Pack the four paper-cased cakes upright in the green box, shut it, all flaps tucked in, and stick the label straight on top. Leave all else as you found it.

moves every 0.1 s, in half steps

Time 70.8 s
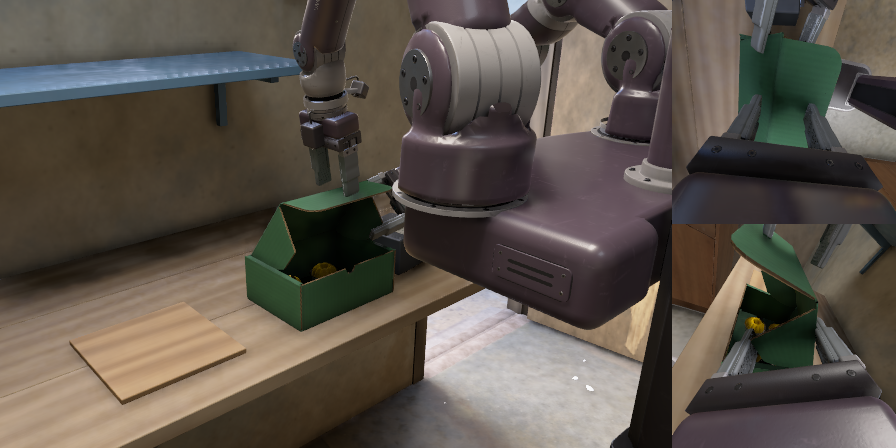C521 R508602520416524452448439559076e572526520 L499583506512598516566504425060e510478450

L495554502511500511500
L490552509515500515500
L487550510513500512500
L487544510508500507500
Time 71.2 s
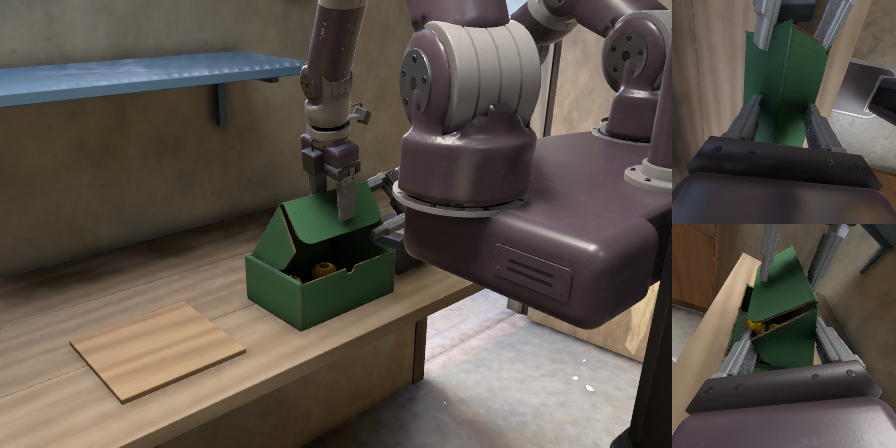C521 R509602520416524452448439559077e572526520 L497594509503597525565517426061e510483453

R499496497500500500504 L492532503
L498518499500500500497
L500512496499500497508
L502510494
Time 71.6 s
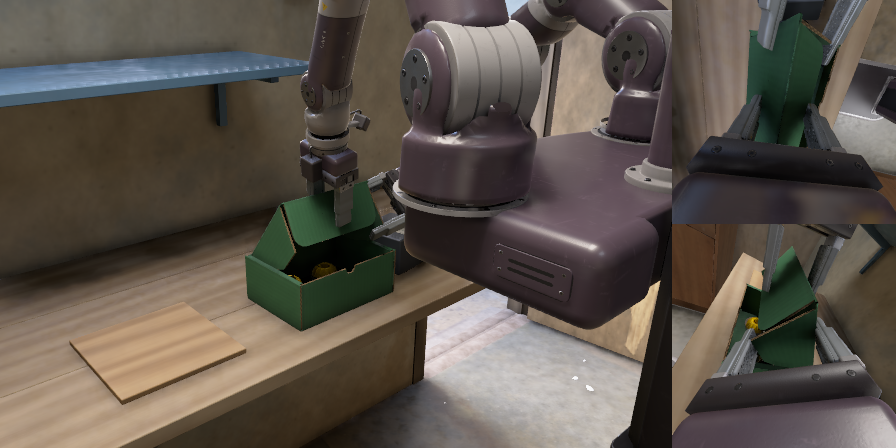C521 R509602520416524452448439559076e572526520 L496596510502596526565519426060e509486454

hold
L503508493497500497490
L503508493497500497490
L503508493499500497510
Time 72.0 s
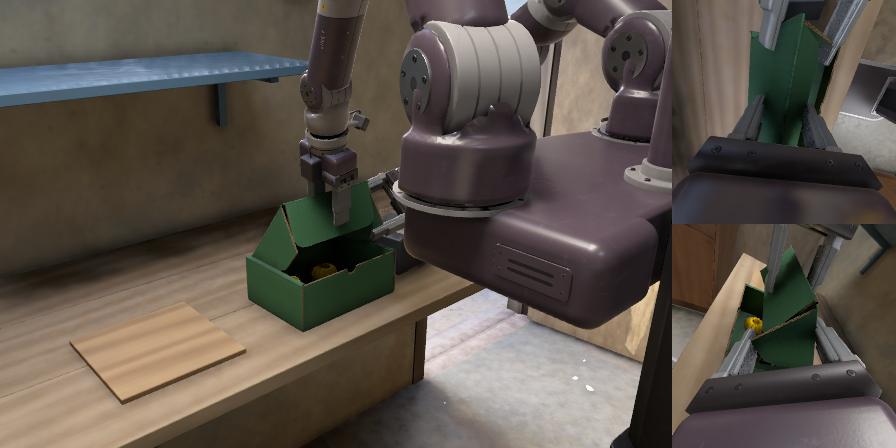C521 R509602519416524451448439559076e572526520 L496596510502596527565519426053e509486454

R498496499 L506510491497500497507
hold
R499498497500500500500
L502502494499502497497
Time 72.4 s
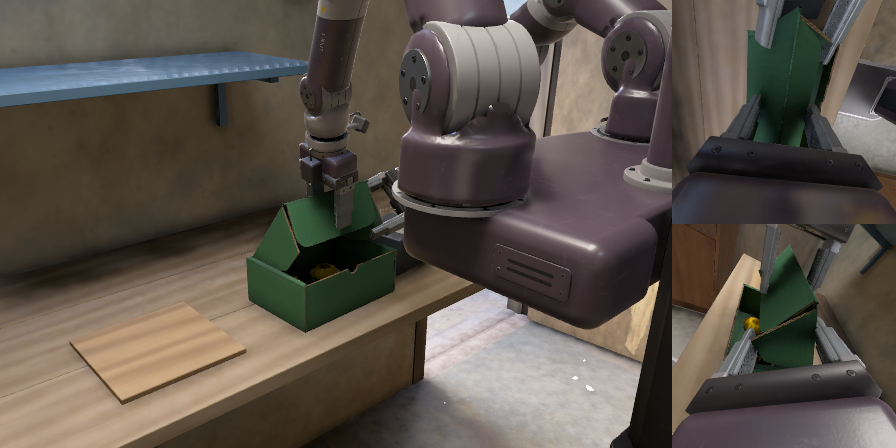C521 R509602520416524451448439560076e572526520 L496597510502597526565518426062e509486454

hold
L502502494498500499500
hold
L504502495
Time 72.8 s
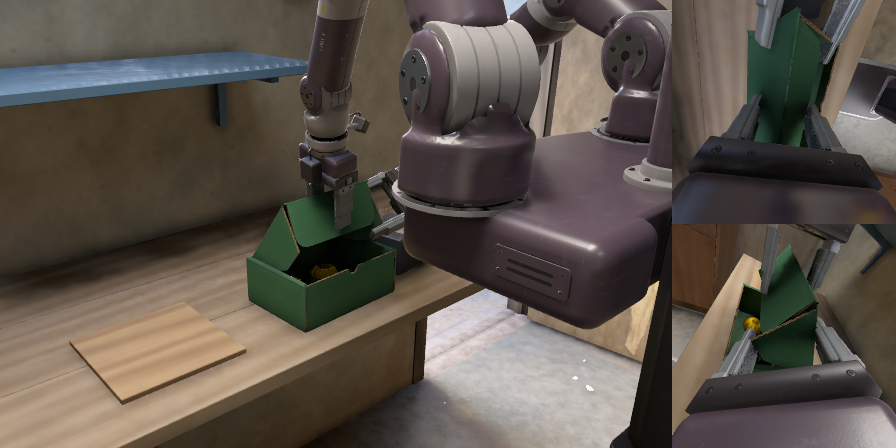C521 R509602520416524451448439560076e572526520 L496597510502597526565518426061e509486454

hold
R499498497500500500516
hold
hold
hold
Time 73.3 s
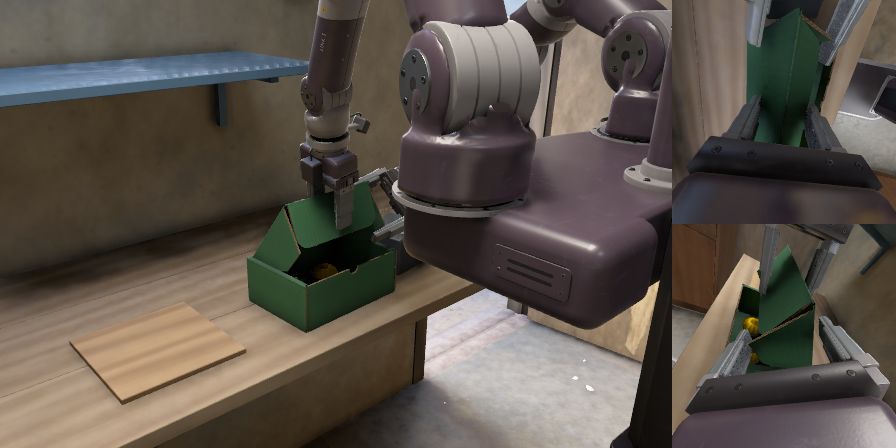C521 R508601520416524451448439559092e572526520 L496597510502597526565518426060e509486454

R520494508500502500500
R556484527501506503500
R567482532500514504490 L505508493505500504500
R551492519501524507500 L511520489518500514500
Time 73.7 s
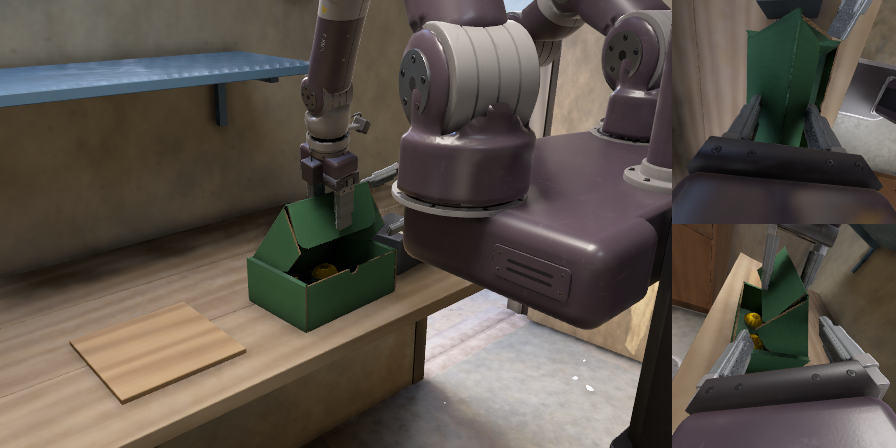C521 R517599524413523456452438562091e579523522 L497598509501596527565520426060e510486454

R537500504503532510483 L515530485525500523500
R530502499505536509500 L511534483524500525500
R530502501507536505492 L509536482524502525500
R530502501508536501500 L507538483526500526500
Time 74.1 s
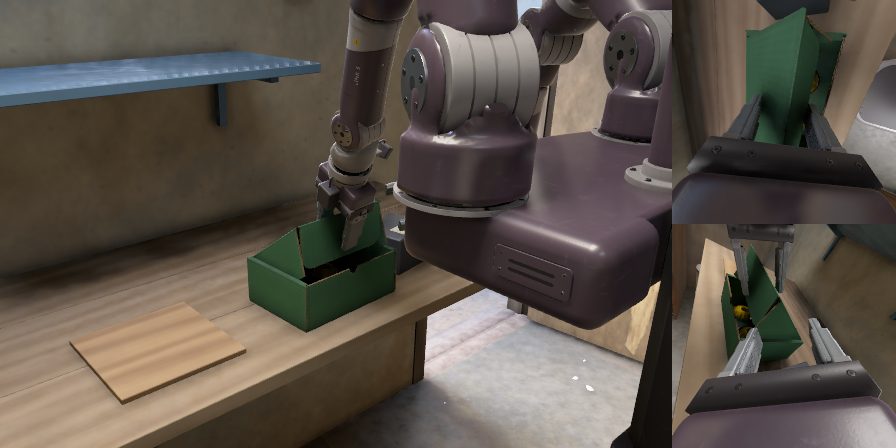C521 R525600526404518480473434570066e586522520 L499604507484588545558545432060e517495444

R532502502512534498491e527488470 L513530479517498516500
R532502502513532495500 L523518475501496498500
R532502500515532491492 L527520472489496485500
R532502500518530488500 L523536475483498482500
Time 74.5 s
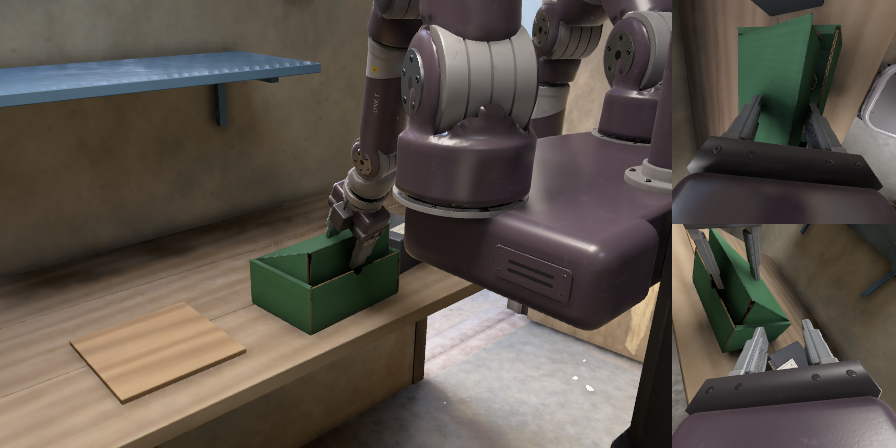C521 R532600526403523507488428568049e591519515 L503610503481585548559549436060e521500440

R533504503521526485492 L515544480486498486507
R531506504520524482500 L511550483490500492500
R531508504521522480494 L508544486
R530512506524520479500
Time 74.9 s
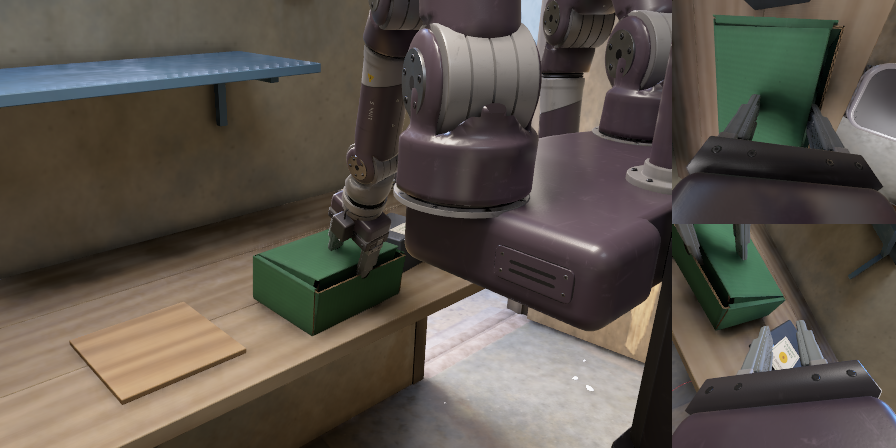C521 R540602527410532529490419558035e593514510 L505614501486588545562543434065e520504441

R529516509524516478500 L505534487494502500500
R528518511523514475500
R527524513524512473500
R524530514524510473500
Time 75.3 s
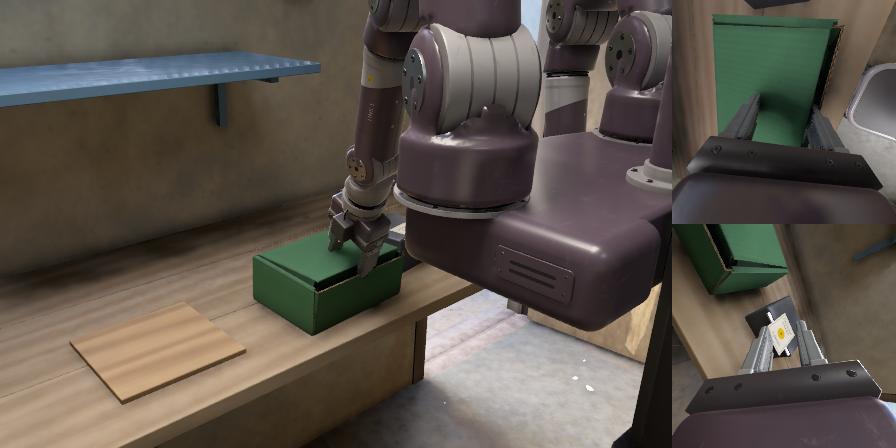C521 R546606529420541545480412543035e593514507 L505614502486589544562542434065e520504441

R526534517522508472493
R526536517522508472500
R519530512518506477500
hold
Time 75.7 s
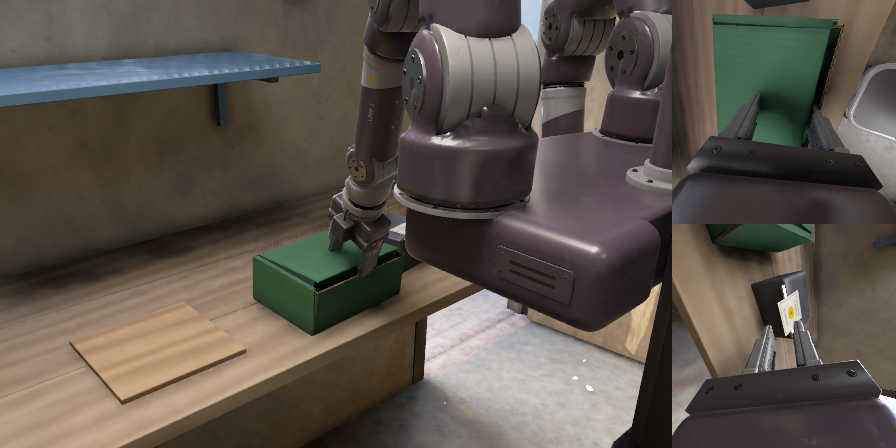C521 R551613532431547556465411530028e591518505 L505614501486589544562542434065e520504441

R502502501
hold
hold
hold
R498500499
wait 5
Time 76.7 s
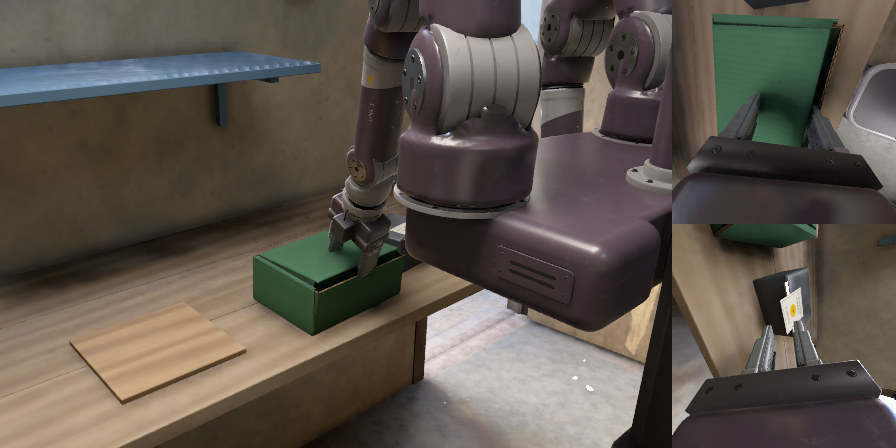C521 R552614532432547556464412530028e590518505 L505614501486589544562542434065e520504441

R498500504
R498502504
hold
hold
hold
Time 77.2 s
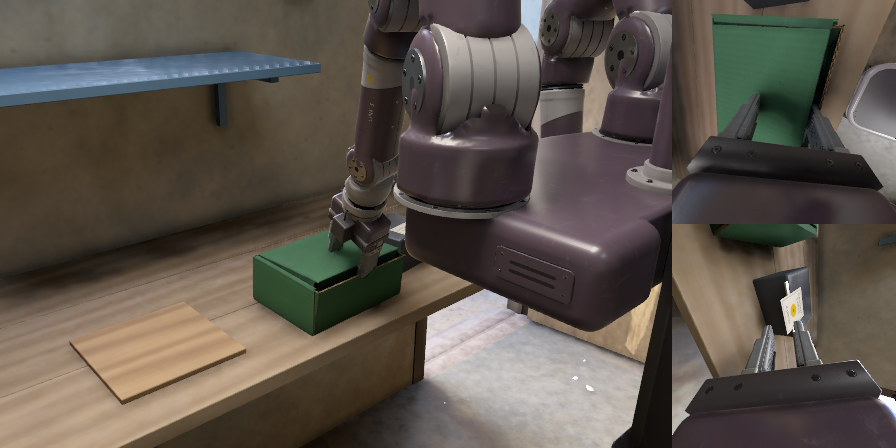C521 R552614533432547556464412530028e590518505 L505614501486589544562542434065e520504441

L503516493
L502504496492502499500
L502496496485500494500
L501488498480500485500
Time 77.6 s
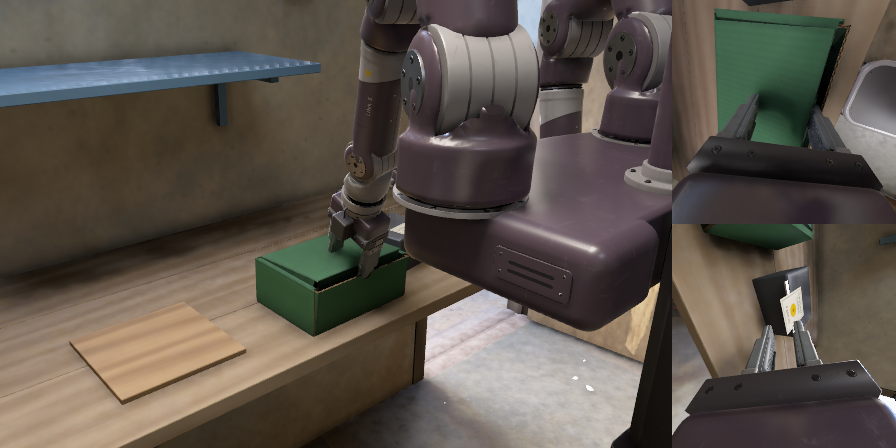C521 R552614533432547556464412530028e591518505 L505614501489592539563537432068e519501446

L500484500478500480497
L501486498477500478500
L502490496475500477500
L502494496477500478500
